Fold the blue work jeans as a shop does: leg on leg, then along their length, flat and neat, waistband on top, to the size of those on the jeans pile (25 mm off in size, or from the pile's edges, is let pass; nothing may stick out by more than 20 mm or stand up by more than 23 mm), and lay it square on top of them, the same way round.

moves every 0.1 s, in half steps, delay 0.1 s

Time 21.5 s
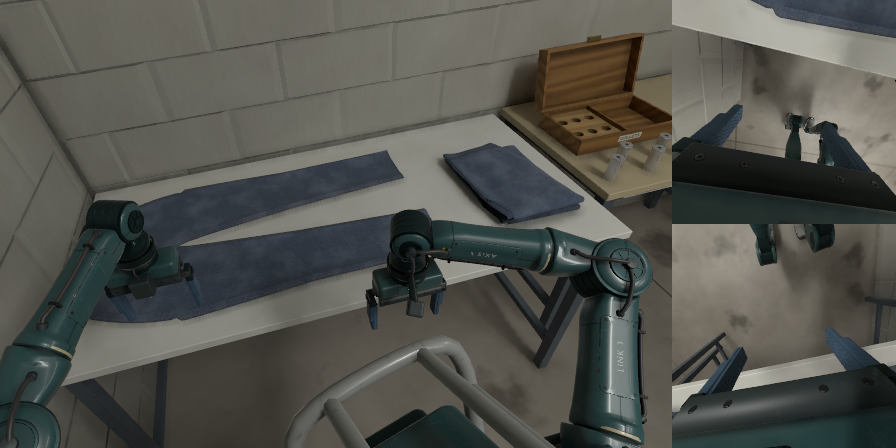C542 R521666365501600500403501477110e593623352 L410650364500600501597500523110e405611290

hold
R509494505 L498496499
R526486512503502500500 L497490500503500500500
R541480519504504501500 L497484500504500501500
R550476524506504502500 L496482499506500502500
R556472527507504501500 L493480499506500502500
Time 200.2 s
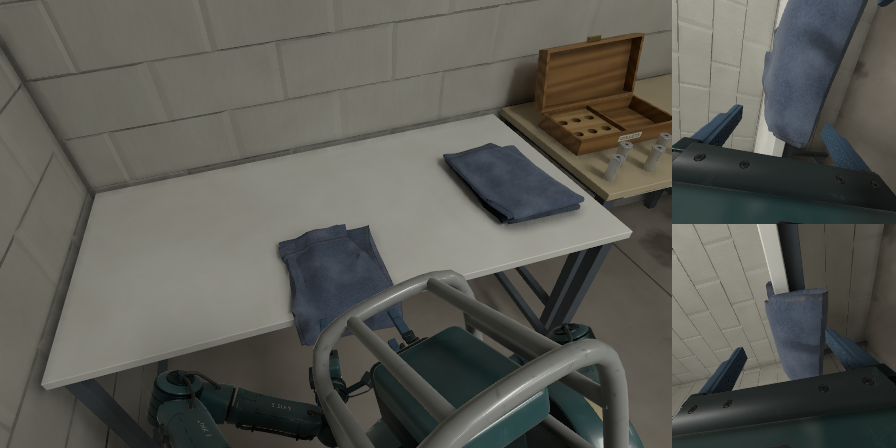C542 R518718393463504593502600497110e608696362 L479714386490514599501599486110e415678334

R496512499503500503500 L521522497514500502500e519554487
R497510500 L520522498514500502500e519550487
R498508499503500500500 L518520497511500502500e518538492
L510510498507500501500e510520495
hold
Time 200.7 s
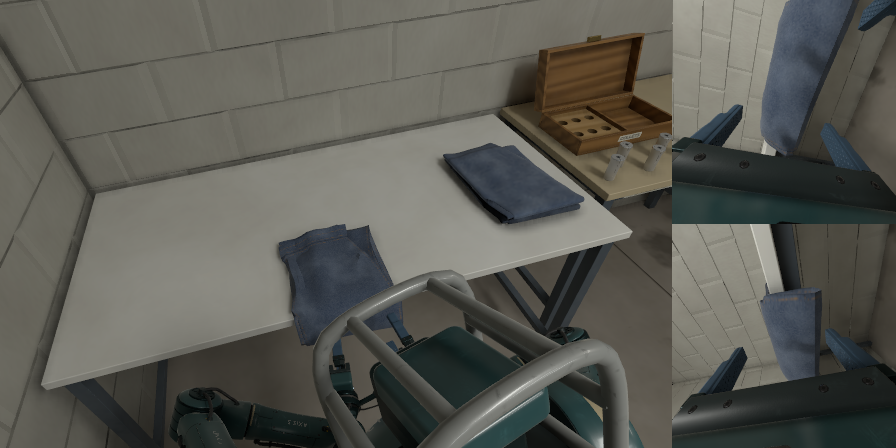C542 R517721393463501593501600499110e607698362 L484720385490501599500600499110e421691331

L500502500
hold
R499502502
R498508506 L500506506
R498516509502500501500 L498514511
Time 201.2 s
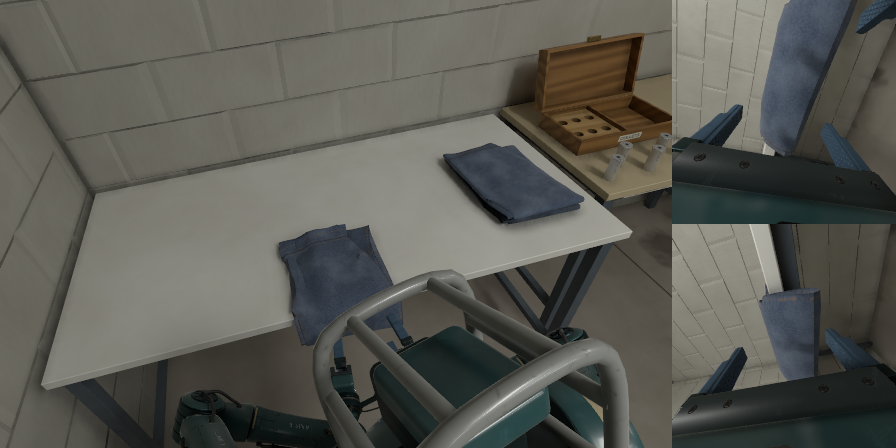C542 R517721393463500593501600500110e607698362 L485721385490500599500600500110e422692331

R497522513 L497516516498502499500
R494522516 L496514520
R495512522 L493508523
R495504525 L494502526
R492500528499500502500 L494500529
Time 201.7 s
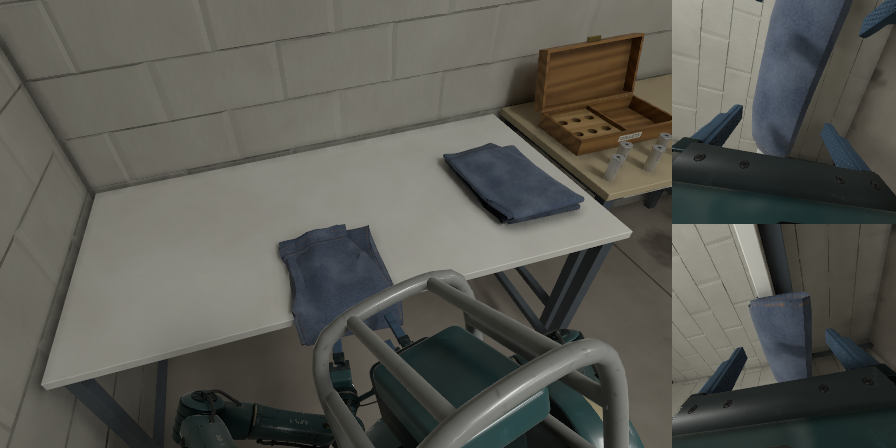C542 R516725398463500593500600500110e605700361 L484724390491500600500600500110e422692331

R491500529 L492500530
R491500532e491490513 L491500532e501488508
R491500535 L491500532e501486511
R491500535 L494500532
R493500533 L494500529
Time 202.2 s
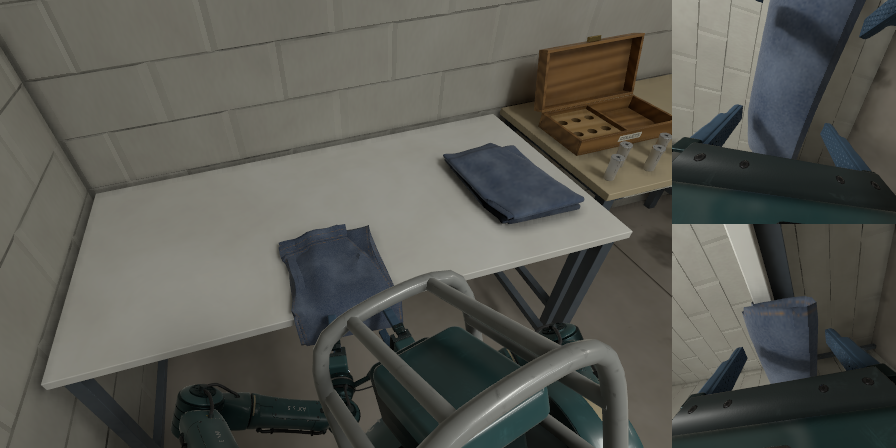C542 R514726406463500593499600500110e603698364 L481724399490500600500600500110e421690333

R494500529 L494500526
R495498522 L495498522
R498486509 L497486510
R501474496 L500474497
R505468485 L503470484
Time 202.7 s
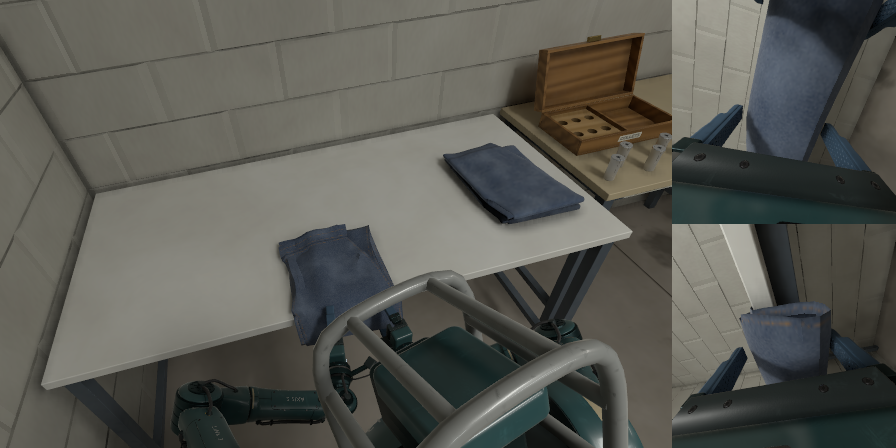C542 R512724412463500593499600500110e602696365 L480722404491500600500600500110e421688334

R506468481 L505470478
R505470478e507488504 L505470478e493486502
R505470478 L504468480
R506470481 L506470481
R503470484 L504470483
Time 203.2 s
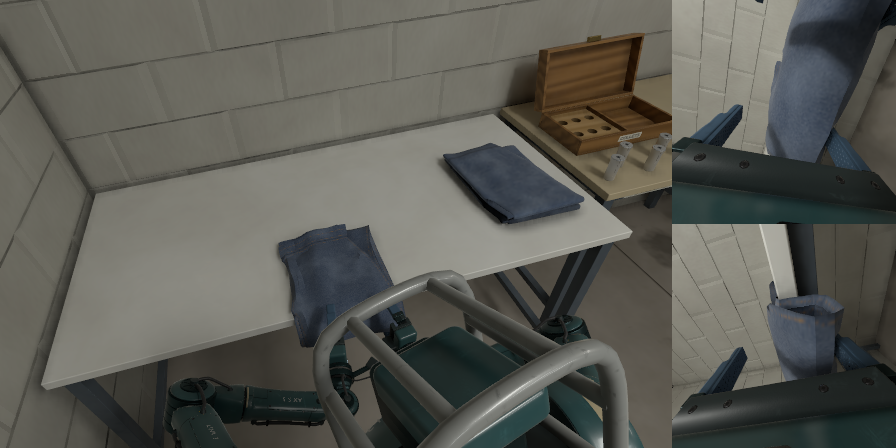C542 R514715406463500593500600500110e605694366 L482714399491501600500600499110e419685334

R502470489 L502474489
R502472491 L501482493
R501482496 L501492496
hold
L500500500
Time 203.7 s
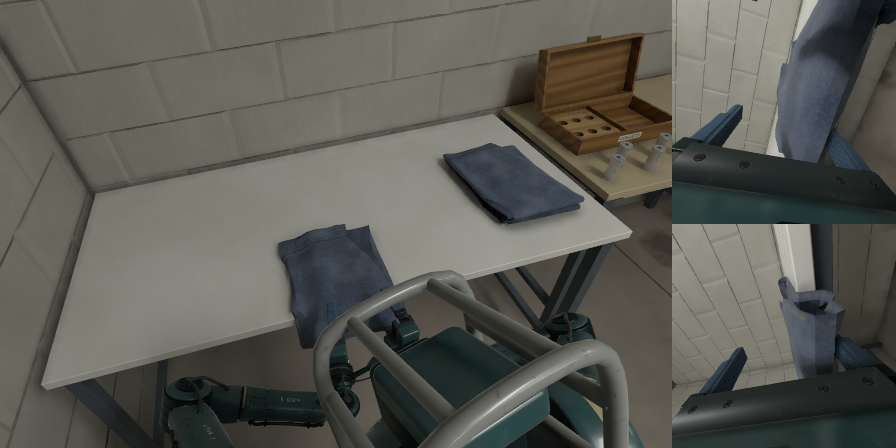C542 R514709404463500593499600500110e607692366 L482709396490500600501600500110e418683333

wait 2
R500500497500500500494 L500500497499500502494
R501500496500500500487 L501500496499500502487
R502500494 L502500494
R502500494500500500493 L501500493500500500494
R501500493 L501500493
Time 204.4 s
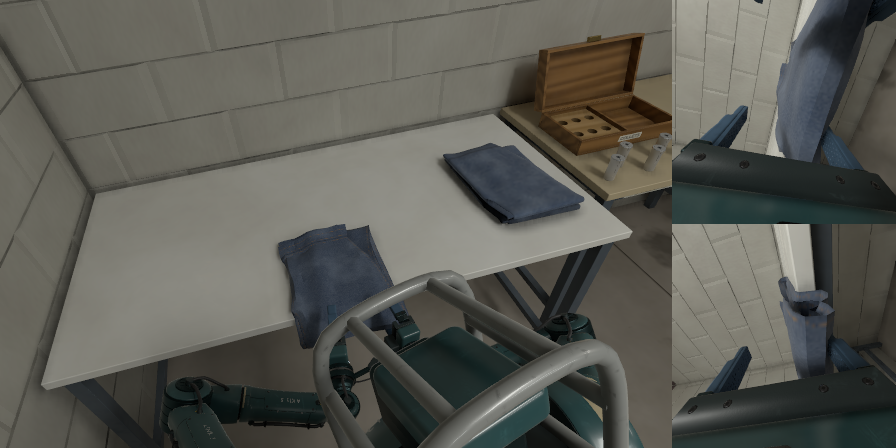C542 R514709403463500593499600500097e607692366 L482709395490501600500600499097e418684333

R501500493501500498494 L501500493502500501493
R501500493 L502500494
R502500494502500501493 L502500494500500500494
R502500494 L502500494
R502500494500500500494 L501500493500500500493
